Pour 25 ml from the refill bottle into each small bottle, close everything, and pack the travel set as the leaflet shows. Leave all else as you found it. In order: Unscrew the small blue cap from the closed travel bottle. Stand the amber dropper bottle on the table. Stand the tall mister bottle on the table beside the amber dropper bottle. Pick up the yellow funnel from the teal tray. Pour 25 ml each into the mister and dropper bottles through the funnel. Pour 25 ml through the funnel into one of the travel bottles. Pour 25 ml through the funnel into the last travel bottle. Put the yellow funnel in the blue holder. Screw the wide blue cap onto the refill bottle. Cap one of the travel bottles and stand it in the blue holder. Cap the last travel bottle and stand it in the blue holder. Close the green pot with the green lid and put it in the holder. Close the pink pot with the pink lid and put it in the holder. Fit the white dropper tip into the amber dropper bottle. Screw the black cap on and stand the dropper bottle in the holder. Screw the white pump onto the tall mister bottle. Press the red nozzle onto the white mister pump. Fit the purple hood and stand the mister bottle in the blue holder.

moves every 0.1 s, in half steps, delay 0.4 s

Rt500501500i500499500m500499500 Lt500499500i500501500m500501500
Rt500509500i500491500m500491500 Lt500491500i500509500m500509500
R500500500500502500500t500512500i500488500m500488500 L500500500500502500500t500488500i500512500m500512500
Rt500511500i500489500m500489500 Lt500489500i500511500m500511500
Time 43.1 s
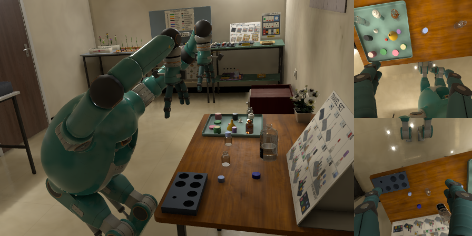C520 R493580511500600500542500591126t500425646i512574647m488574647e448548457 L525580582500600500457500410126t500575645i512426647m488426647e510556646

Rt500508499i500490499m500490499 L500500500500502500500t500491500i500511500m500511500
Rt500507500i500489500m500489500 Lt500493500i500511500m500511500
Rt500506500i500489500m500489500 Lt500494500i500511500m500511500
Rt500506500i500488500m500488500 Lt500494500i500511500m500511500
R500498500t500507500i500489500m500489500 L500498500t500494500i500511500m500511500
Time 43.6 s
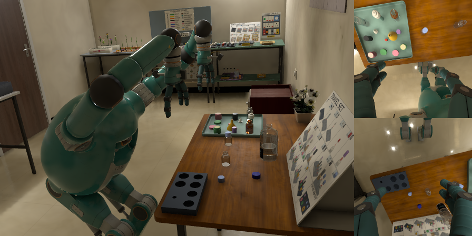C520 R493580511500600500542500591109t500436646i512562647m488562647e448548457 L525580582500600500456500410110t500564646i512437647m488437647e510556646

R498492501t500508500i500489500m500489500e508504499 L500492500t500493500i500511500m500511500e500494500
R498480501t500508500i500488500m500488500e515504500 L498480501t500492500i500511500m500511500e498484501
R500472500t500509500i500488500m500488500e515496500 L498472501t500491500i500505500m500505500e496472500
R500464500t500509500i500488500m500488500e512486503 L498464501t500491500i500505500m500505500e494464501
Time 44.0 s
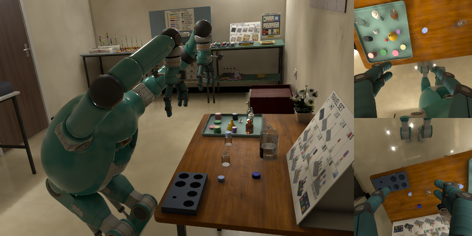C520 R493580511500600500542500591089t500444646i512550647m488550647e448548457 L525580582500600500456500410089t500556646i512450647m488450647e510556646

R498456501t500509500i500488500m500488500e511480506 L500456500t500491500e495458498
R500450500499502498500t500510500i500495500m500495500e510476509 L500448500499500498500t500501500e494456496
R500452500t500512500i500494500m500494500e506472508 L500452500t500492499i500509499m500509499e492456497
R500458500t500512500i500496500m500496500e501468508 L500458500t500496500i500500499m500500499e493458499
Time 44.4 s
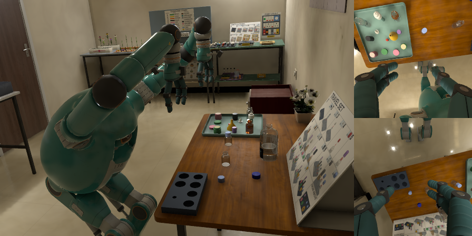C520 R493576511500600500542500591066t500453646i512536647m488536647e450548457 L525576582500600500456500410069t500547646i512462647m488462647e509553646

R500464500t500505500i500498500m500498500e498466505 L500464500t500492499i500505499m500505499e496462500
R500462500t500505498i500493498m500493498e495462504 L500462500t500499500i500496500m500496500e496462500
R500458500t500511496i500490497m500490497e494458507 L500458500e495458498
R500460500t500516495i500486496m500486496e493460505 L498460501e495460498
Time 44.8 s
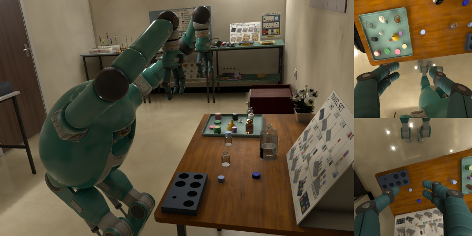C520 R493565511501600500543500590045t500465646i512527647m488527647e452543459 L525565582501600500456500410059t500542646i512465647m488465647e508543645

R500462500t500499501i500503501m500503501e495462504 L498462501e496462500
R500460500t500500501i500503501m500503501e495460504 L500458500t500501500e496458500
R498456501t500494503i500509502m500509502e493456505 L500456500e493454499
R498458501i500505501m500505501e493456505 L500458500e496458500
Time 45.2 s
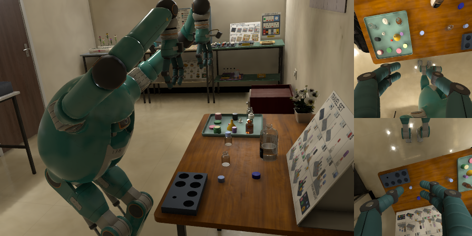C520 R493556511501600500543500590028t500474644i512520645m488520645e451534460 L525556582501600500456500410053t500536646i512466646m488466646e507535645

R498456501499500498500e493456505 L498458501e496458500
R500454500e492454506 L498456501e494456501
R500456500e492454506 L500454500499500498500e494456501
R498454501e491454508 L500452500e493454499
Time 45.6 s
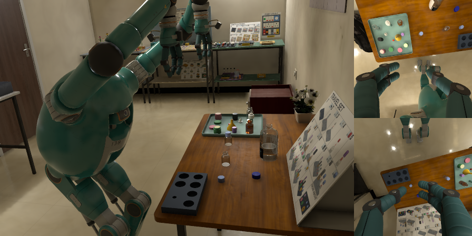C520 R492547511501600500543500590024t500478644i512519646m488519646e450525461 L524547582501600500456500410055t500537646i512464646m488464646e505525645

R498456501e491456508 L498456501e491456500
R498462501e492462508 L498464501e494462501
R500462500e491462508 L500462500e494462501
R500458500e487458510 L500458500e490458498
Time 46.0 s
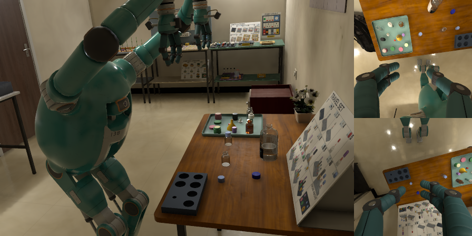C520 R492537511502600499543500590029t500476645i512523646m488523646e448515462 L524537582501600499456500410056t500537646i512464646m488464646e504516645

R500462500e488462512 L500462500e490462498
R500470500e490468511 L500470500e493468499
R500472500e485466511 L500472500e492468497
R502476499e482466514 L502476499e488468497
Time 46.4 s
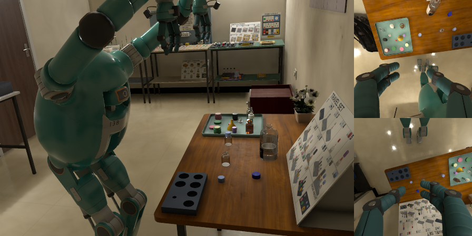C520 R492528511502600499543500590029t500476645i512523646m488523646e446506464 L524528583501600499456500410056t500537646i512464646m488464646e503506645

R506488498501500502500e486476513 L504488498501500502500e489474496
R506496498501500502500e493488509 L506496498501500502500e493484494
R506510498 L507510497
R504500498500500500500 L504502498500500500500
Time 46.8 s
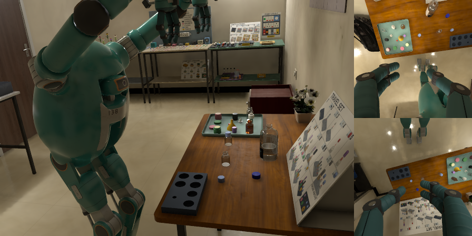C520 R492520511502600500543500590029t500476645i512523646m488523646e443498466 L524520583501600499456500410056t500537646i512464646m488464646e500498644

hold
hold
hold
E500525
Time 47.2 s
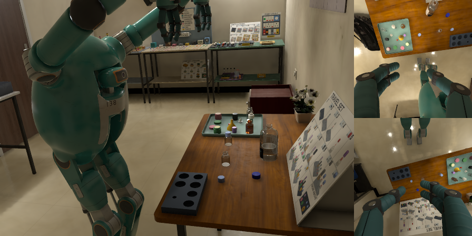C520 R493520511500600500543500590029t500476645i512523646m488523646e441496468 L525520582500600500456500410056t500537646i512464646m488464646e499495643

hold
hold
hold
hold
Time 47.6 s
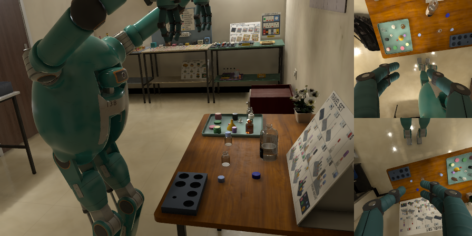C520 R493520511500600500543500590029t500476645i512523646m488523646e441496468 L525520582500600500456500410056t500537646i512464646m488464646e499495643

hold
E501507
E506528
E512559
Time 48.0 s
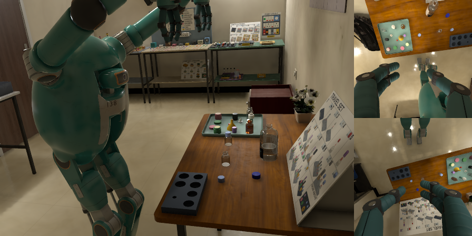C520 R493520511500600500543500590029t500476645i512523646m488523646e441496468 L525520582500600500456500410056t500537646i512464646m488464646e499495643

E519592
E524617
E526627
E524621
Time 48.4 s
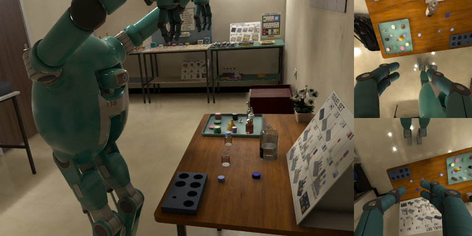C520 R493520511500600500543500590029t500476645i512523646m488523646e441496468 L525520582500600500456500410056t500537646i512464646m488464646e499495643

E520600
E513566
hold
R500500500
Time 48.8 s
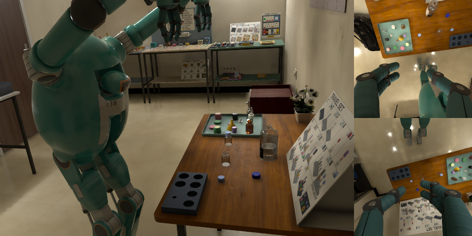C520 R493519511500600500543500590029t500476645i512523646m488523646e441496468 L525520582500600500456500410056t500537646i512464646m488464646e499495643

hold
hold
hold
hold
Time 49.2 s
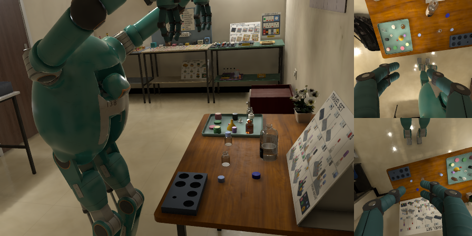C520 R493519511500600500543500590029t500476645i512523646m488523646e441496468 L525520582500600500456500410056t500537646i512464646m488464646e499495643

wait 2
L499500494499500502500
L497504488495502503500
L495506481493506504500
L493508473489508507500
L492508465486510510500
L488510460482510512500e514522490
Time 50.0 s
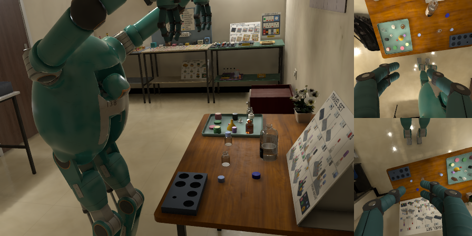C520 R493519511500600500543500590029t500476645i512523646m488523646e441496468 L525520582499600500456499410056t500537646i512464646m488464646e500495643

L485510454479512513500e516526490
L483510448475514514500e516526490
L480510443471514517500e518532489
L477506440468514522500e520536487
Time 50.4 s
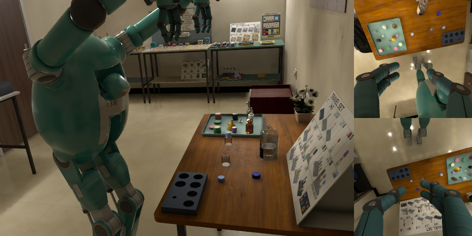C520 R493519511500600500543500590029t500476645i512523646m488523646e441496468 L523521576494599492451490413056t500537646i512464646m488464646e501497642

L476500436465514525500e519538485
L474494436461512526500e520544487
L474486436458512529500e520550487
L477480440454510532500e518556488
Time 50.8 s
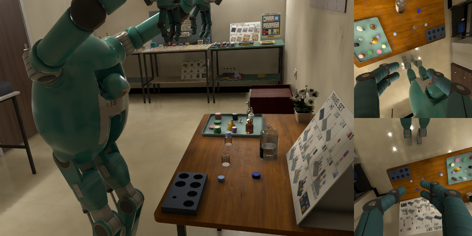C520 R493520511500600500543500590029t500476645i512523646m488523646e441496468 L519524564481595475445469422056t500537646i512464646m488464646e505503639

L482472445451506535500e516562490
L491460453447502537500e515566492
L503456462446500542500e513574495
L518446473443496545500e509578496
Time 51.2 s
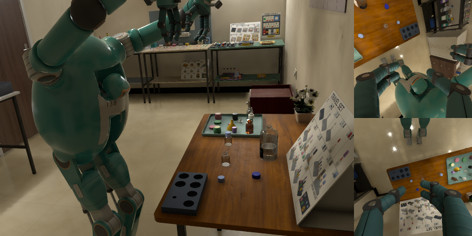C520 R493519511500600500543500590029t500476645i512523646m488523646e441496468 L513522549460579453448438441056t500537646i512464646m488464646e509513636

L536440487441490547500e504582499
L550440502441488553500
L549448515445492561500
L533452525452500565500e491586504
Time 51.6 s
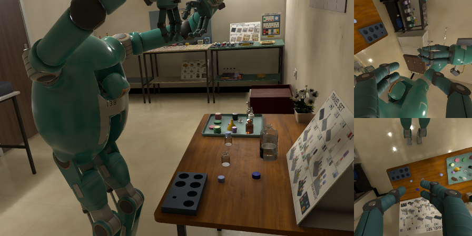C520 R493520511500600500543500590029t500476645i512523646m488523646e441496468 L510512538441541431469409472056t500537646i512464646m488464646e512527634

L517450535459508568500e486572510
L517448545464514571500e484564510
L528450555468518573500e482560511
L545466559473520574500e480562513
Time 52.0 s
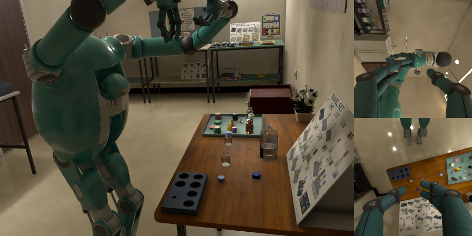C520 R493519511500600500543500590029t500476645i512523646m488523646e441495468 L518500537440492420502400508056t500537646i512464646m488464646e512545633

L556478563475520576500e477560514
L565494563476522578500e473560515
L568510562478526577500e468558514
L573528556481530576500e466560514
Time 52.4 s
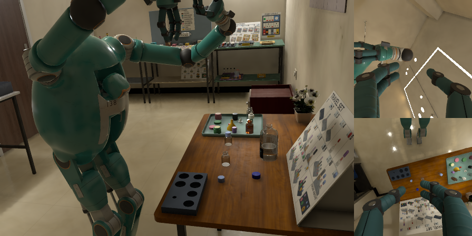C520 R493519511500600500543500590029t500476645i512523646m488523646e441495468 L525486548457436436558426534056t500537646i512464646m488464646e509560636

L570542551485532574500e465556517
L564558542486534571500e461556518
L554564534486536571500e459552518
L549578523491540572500e458546521
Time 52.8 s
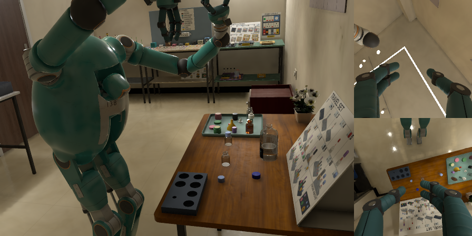C520 R493519511500600500543500590029t500476645i512523646m488523646e441495468 L540484562494412453593478529056t500537646i512464646m488464646e503572639

L556604503500546576500e460536528
L562624485509550580500e469518532
L554636477513552581500e474504535
L536638477513550581500e478500536
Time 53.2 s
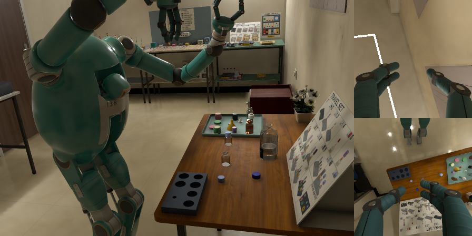C520 R493519511500600500543500590029t500476645i512523646m488523646e441496468 L555495572531415459594533504056t500537646i512464646m488464646e495584644

L517638484513546581500e479500534
L494640485512550584500e479498534
L479638491511544580500
L466628494512540575500
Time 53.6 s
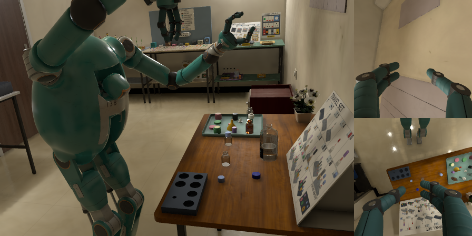C520 R493519511500600500543500590029t500476645i512523646m488523646e441495468 L567521569555445438556580478056t500537646i512464646m488464646e488588651

L454624499512538573500
L446610505511538569500
L439596513510536566500
L435580520509532562500
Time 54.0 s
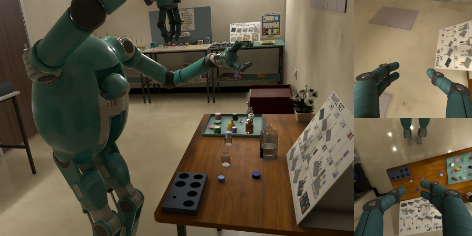C520 R493519511500600500543500590029t500476645i512523646m488523646e441495468 L567552565551485416492597478056t500537646i512464646m488464646e483588658

L432568525508530558500
L432554527507528554500
L435542530506526550500
L438530532505524544500
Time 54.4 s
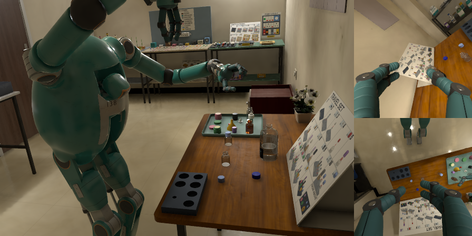C520 R493519511500600500543500590029t500476645i512523646m488523646e441495468 L555577566525513404439579495056t500537646i512464646m488464646e480586664

L442524533504522540500
L448516531503522538500
L454510530502520534500
L460506528501516529500
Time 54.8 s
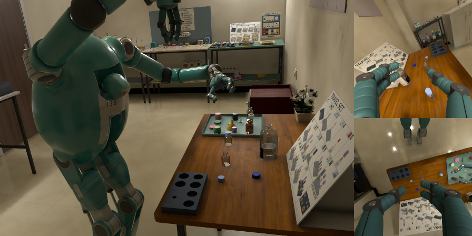C520 R493519511500600500543500590029t500476645i512523646m488523646e441495468 L541589571500523403415551512056t500537646i512464646m488464646e478585668

L465504527500514525500
L473500523501512520500
L478500518500510516500
L481500515501508514500
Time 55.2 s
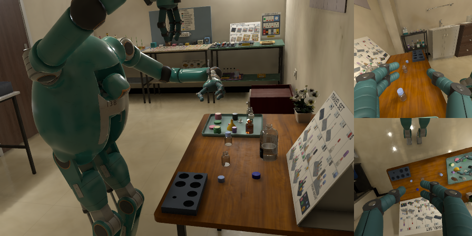C520 R493519511500600500543500590029t500476645i512523646m488523646e441495468 L528594579477522405407523528056t500537646i512464646m488464646e476583671

L486498512500506510500
L494498508499504506500
L497500503
hold
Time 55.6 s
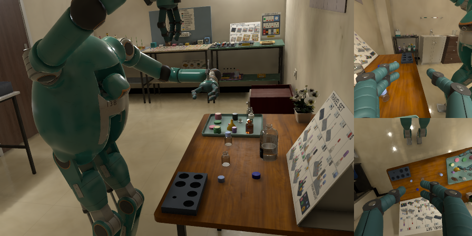C520 R493519511500600500543500590029t500476645i512523646m488523646e441495468 L520594585464517408407505538056t500537646i512464646m488464646e475583672

hold
hold
B505501502
B516502507
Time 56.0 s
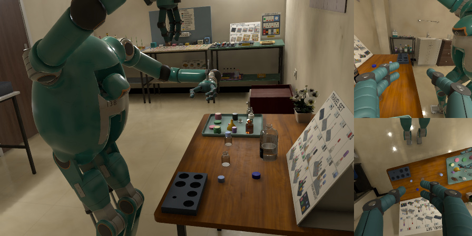C520 R493519511500600500543500590029t500476645i512523646m488523646e441495468 L518594587460515410409500540056t500537646i512464646m488464646e475582673

B531505514
B545507520
B553509523
B555509524
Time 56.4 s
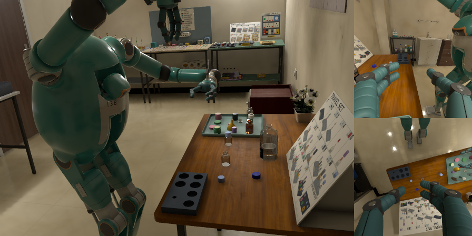C520 R494519511501600500542500591029t500476645i512523646m488523646e442495468 L518593587460515409408500540056t500537646i512464646m488464646e475582673

B551508522
B543507519
B530505514
B514502507
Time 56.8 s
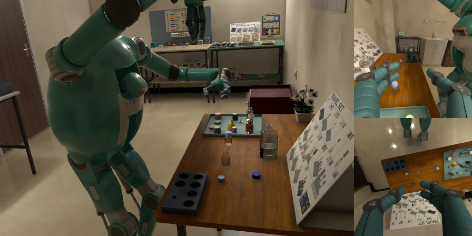C520 R518520511500600500537500593029t500476645i512523646m488523646e465496466 L538594589466515407406500534056t500537646i512464646m488464646e486582672

hold
hold
hold
hold
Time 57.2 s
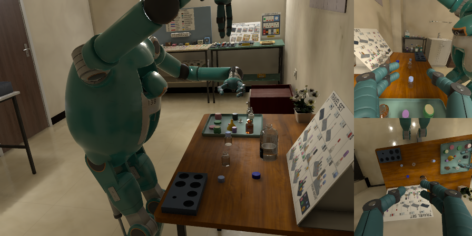C520 R537520513500600500532500595029t500476645i512523646m488523646e489495465 L553594591471515406405500530056t500537646i512464646m488464646e499582672

hold
hold
hold
hold
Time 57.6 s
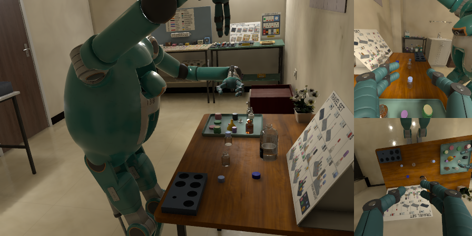C520 R536519513501600500532500595029t500476645i512523646m488523646e490495465 L552594591471515405404500529056t500537646i512464646m488464646e499582672

hold
R503514508500508500500e496496498 L498518498
R502532516500518500500e494490499 L495540495
R503556528500532500500e494492499 L491570489
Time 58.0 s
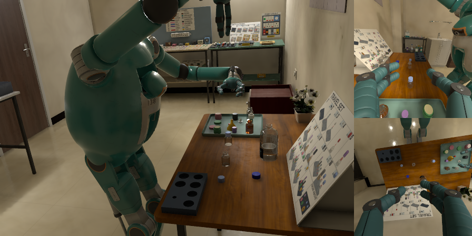C520 R536519513500600500532500595029t500476645i512523646m488523646e490495465 L552594591471515405404500529056t500537646i512464646m488464646e499582672

R507578537500546500500e504504503 L488594485
R507590543500552500500e513516507 L486604484
R507598545502554500500e522524512 L486602486502498500500
R508596547502556500500 L491578489
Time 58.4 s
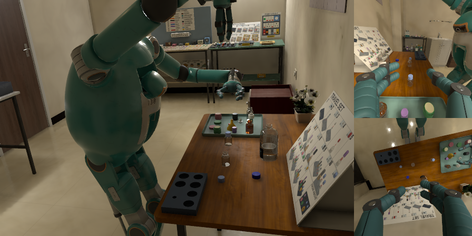C520 R537523515500600500538500592029t500476645i512523646m488523646e489494465 L552598591471515405404500529056t500537646i512464646m488464646e499584671

R508596547502556500500 L493550493
R507598545500554500500 L498524496
R507598543500554500500
R507598545500554498500
